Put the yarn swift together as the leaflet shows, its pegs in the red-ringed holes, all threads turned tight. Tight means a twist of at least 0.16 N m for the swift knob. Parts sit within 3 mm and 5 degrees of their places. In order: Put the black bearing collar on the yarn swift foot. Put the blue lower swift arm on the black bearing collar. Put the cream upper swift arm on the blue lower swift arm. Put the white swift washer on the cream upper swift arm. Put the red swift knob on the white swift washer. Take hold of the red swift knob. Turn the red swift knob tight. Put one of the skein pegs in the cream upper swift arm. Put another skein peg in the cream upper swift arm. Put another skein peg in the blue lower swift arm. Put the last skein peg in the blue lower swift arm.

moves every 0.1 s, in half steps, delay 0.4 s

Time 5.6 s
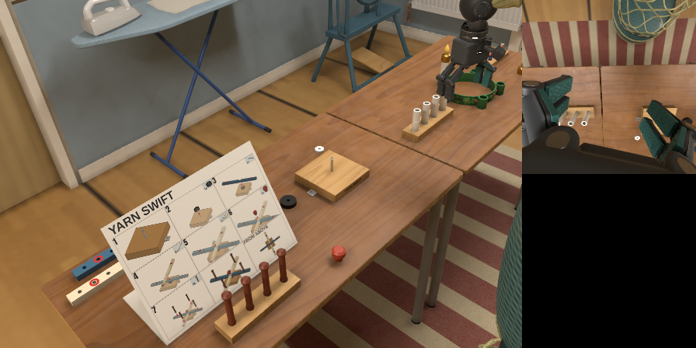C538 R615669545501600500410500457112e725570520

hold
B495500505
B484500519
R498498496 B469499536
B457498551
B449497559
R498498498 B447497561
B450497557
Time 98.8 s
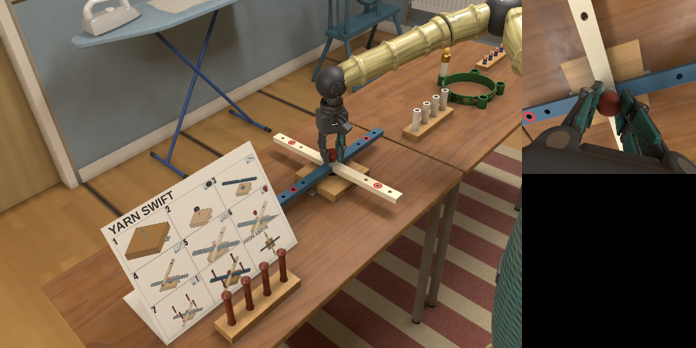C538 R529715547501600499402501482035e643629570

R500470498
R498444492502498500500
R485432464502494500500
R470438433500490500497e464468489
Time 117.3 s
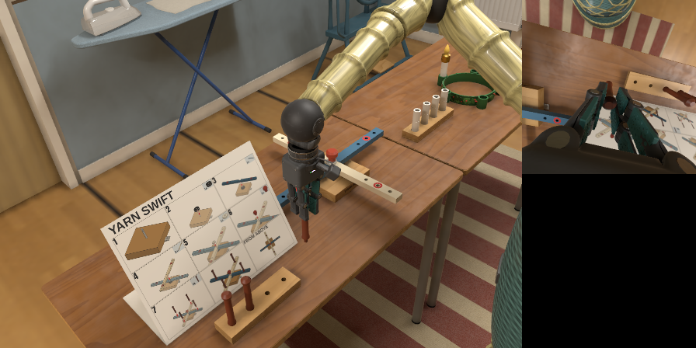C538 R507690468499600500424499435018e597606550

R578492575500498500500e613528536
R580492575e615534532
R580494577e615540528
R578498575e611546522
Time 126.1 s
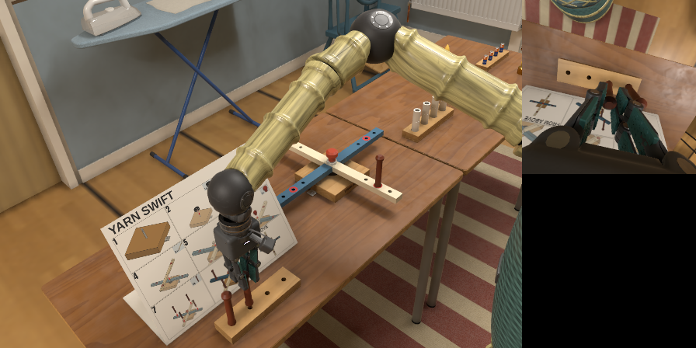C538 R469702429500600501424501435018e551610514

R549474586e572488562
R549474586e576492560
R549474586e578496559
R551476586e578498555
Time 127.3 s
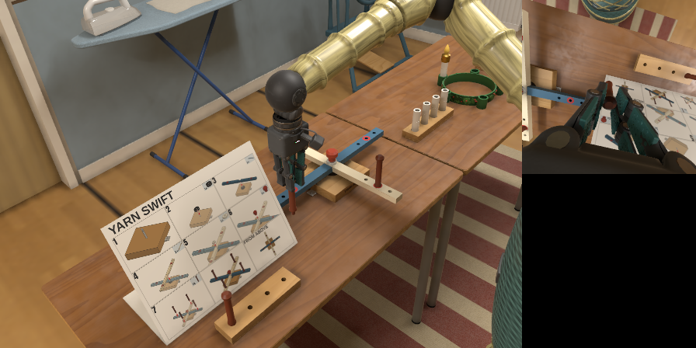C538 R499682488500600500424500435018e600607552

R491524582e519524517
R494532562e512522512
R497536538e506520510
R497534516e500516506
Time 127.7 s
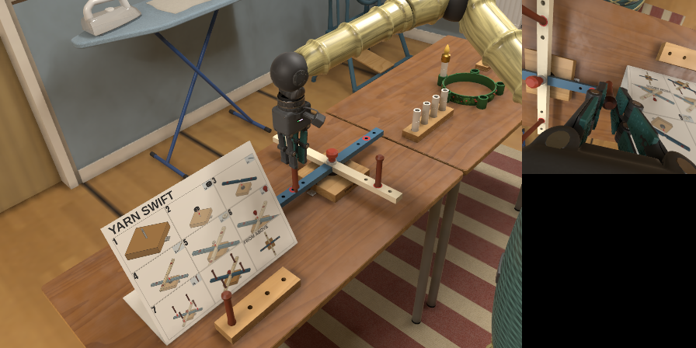C538 R499684509500600499424500435018e609612558

R498526502
R500514498
R500504498
R500502498
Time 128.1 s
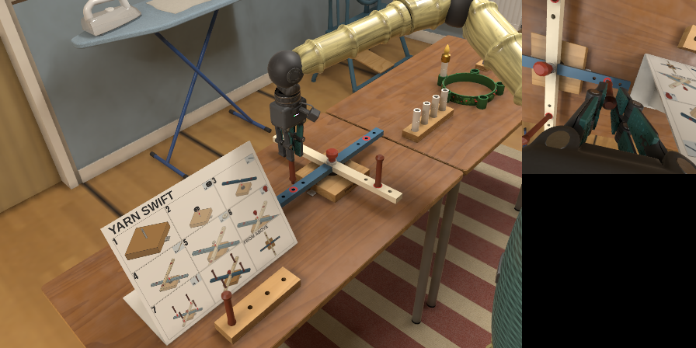C538 R498692519500600500424500435018e610617561

hold
hold
hold
hold
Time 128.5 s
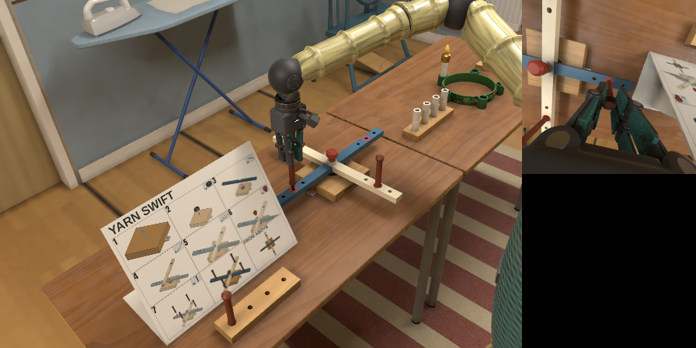C538 R498694519500600500424500435018e610617561

hold
hold
R500498498
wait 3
R500502500
R502504500
R502508500
R500510500500502502500
R500512500
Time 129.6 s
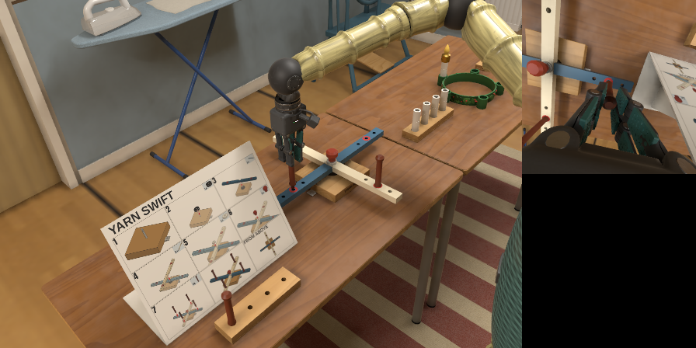C538 R498694519500600500424500435018e610617561

R500514498
R500512498
R500510500
R500506500
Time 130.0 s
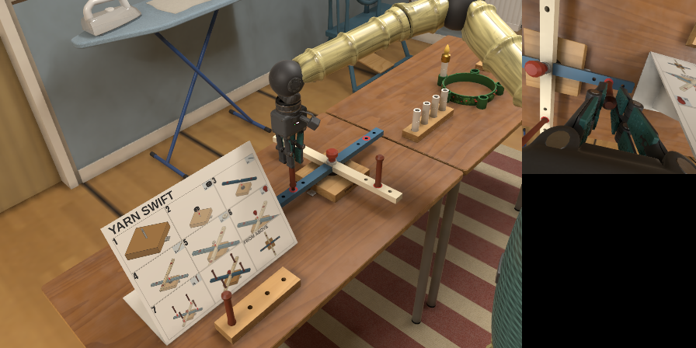C538 R498696519499600500424499435018e610618561

R500504500
hold
R500502498
hold
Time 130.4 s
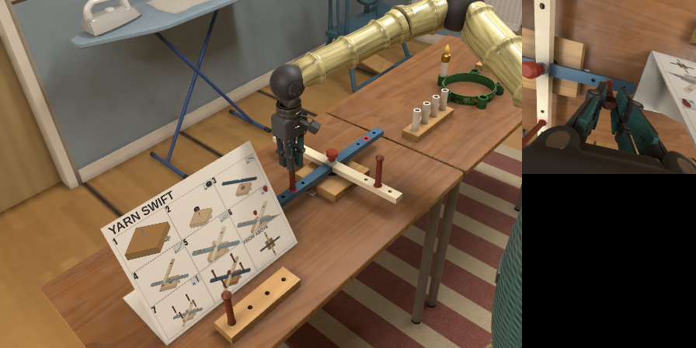C538 R498699519499600500424499435018e610619561

hold
R500498500500500500521
hold
hold
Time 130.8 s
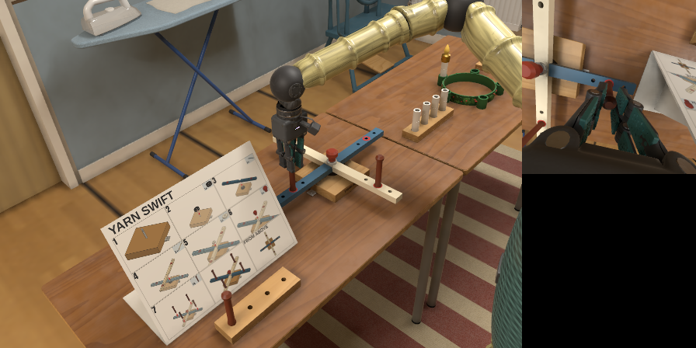C538 R498699519499600500424499435018e610619561

hold
R500496498e496504500
R500472498e502494498
R502446492e504480494
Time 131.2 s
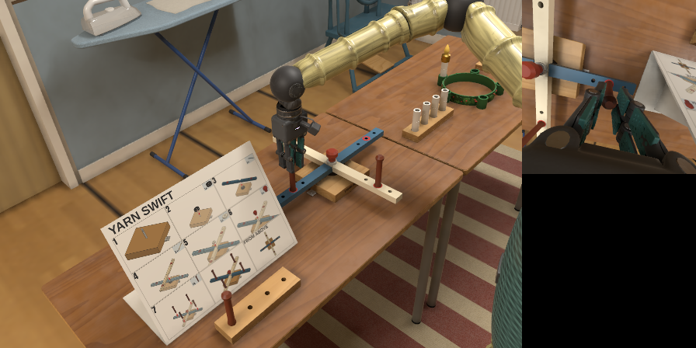C538 R498699519499600500424499435039e610619561

R505434458e496470488
R506440422e487464482
R503458402502498498500e469464473
R493472394e453468468
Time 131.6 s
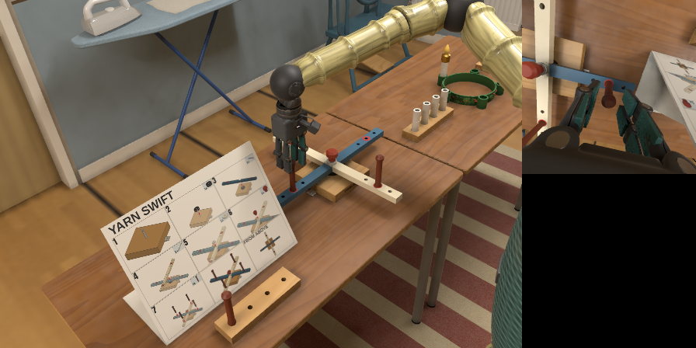C538 R498695519499600500424499435039e611617561

R479484393e439472464
R467490395e431474458
R459494397e423480454
R455496399e422484449
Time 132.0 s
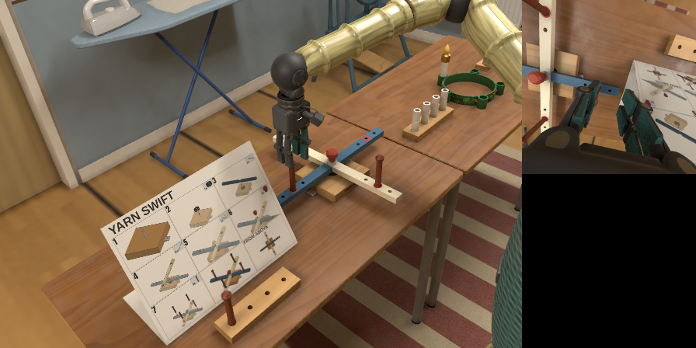C538 R499684502499600501424500435039e604609555

R451500402e420488445
R449502402498500500500e420490441
R445502402e420492437
R445504404e422496433
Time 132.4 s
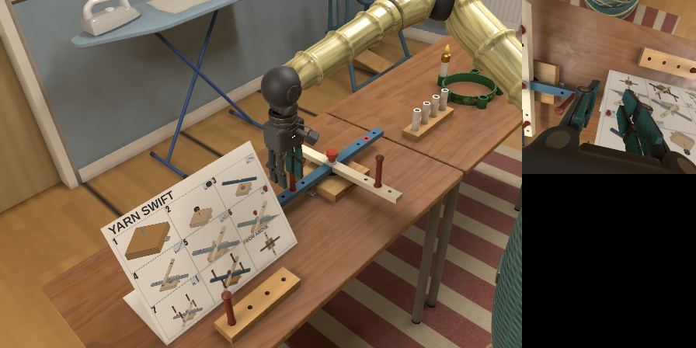C538 R491682476500600501424501435039e588604545

R445508404e424500432
R445508404e426504430
R445512406e428508428
R447518408e432512426
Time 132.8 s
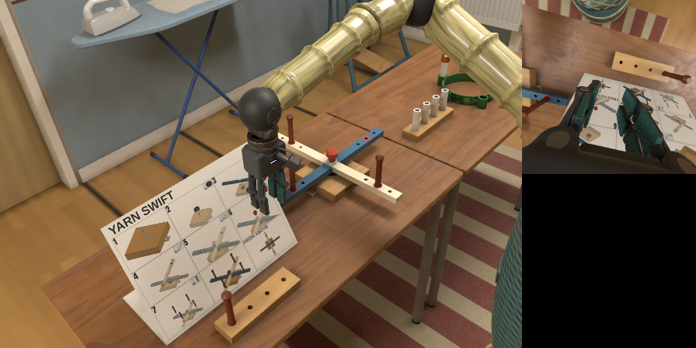C538 R479682455500600501424501435039e570602530

R449528412e434518426
R453534420500500500500e440524432
R462540439e452526446
R473542457e467524465
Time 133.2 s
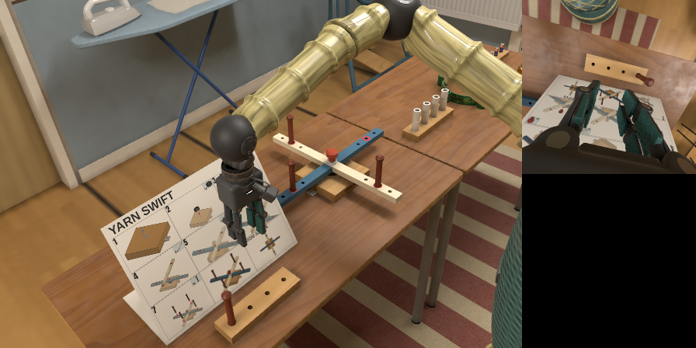C538 R467685433501600501424501435039e554604514

R487538480
R496528496
R500516502
R500508502
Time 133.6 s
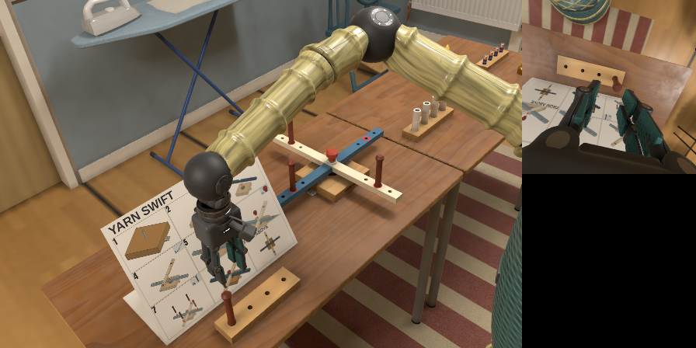C538 R459694419501600501424502435039e543609501

hold
hold
hold
hold
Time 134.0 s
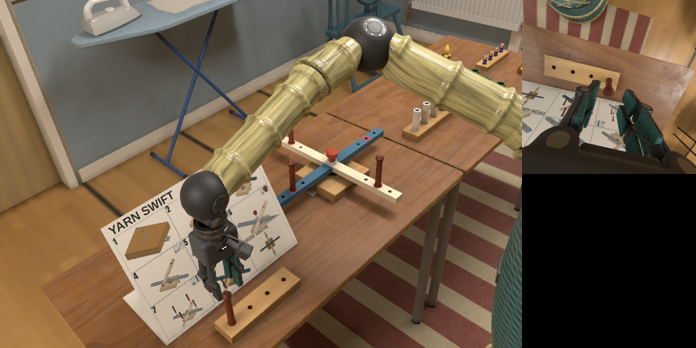C538 R458698418501600501424501435039e542611500

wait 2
R502500500
hold
R500500500
hold
R500504500
R500518500
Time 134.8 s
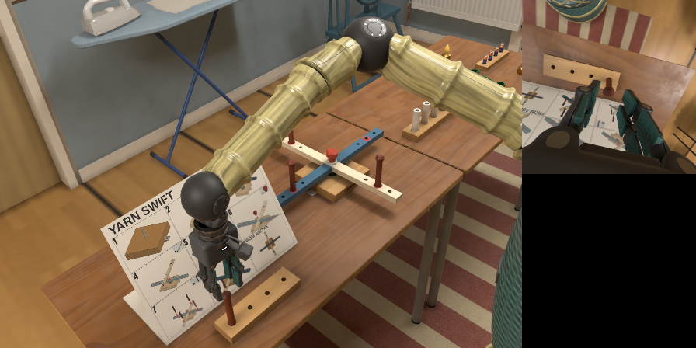C538 R458698419501600501424501435039e542611500

R500532500e494518504
R500536500e494522506
R500534500e494518502
R502526500
R502520500
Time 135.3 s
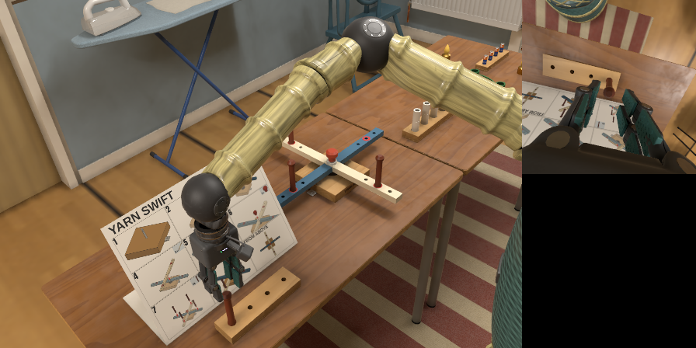C538 R458701419501600501424501435039e541613501

R500510500
hold
R500500498500500500460
hold
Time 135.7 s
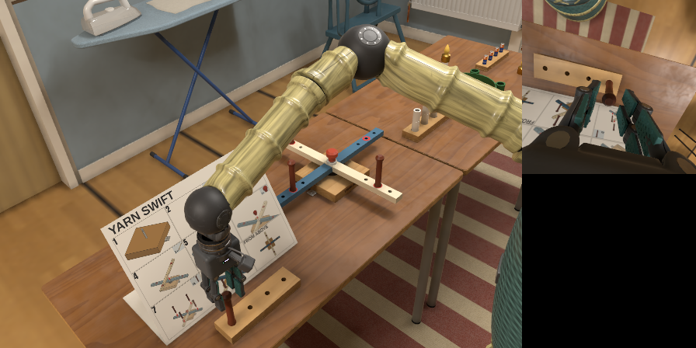C538 R459708419501600501424501435039e540616501

hold
hold
hold
hold
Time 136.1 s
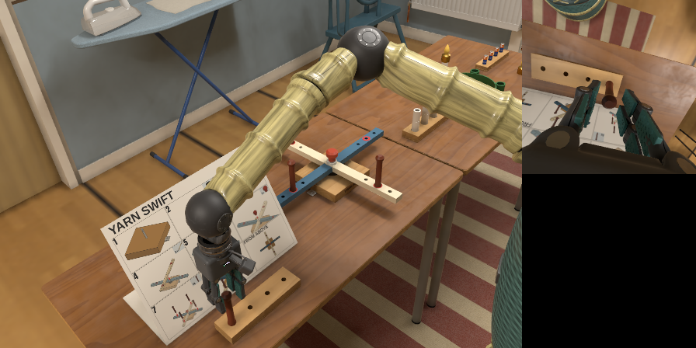C538 R459709419501600501424501435036e540616500

hold
hold
R502470502
R508442510e520474515
R527438539e537470541
